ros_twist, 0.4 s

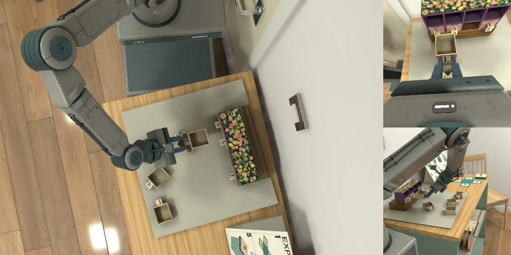R 512 52 901, -13 69 -71, 99 17 -1, 20. Camera 559 80 2214, -7 0 -100, 9 100 -1

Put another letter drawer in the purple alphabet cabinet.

twist: {linear: {x: 0.041, y: 0.094, z: 0.016}, angular: {x: -0.01, y: 0.01, z: 0.02}}
gripper: {position: 0.018}
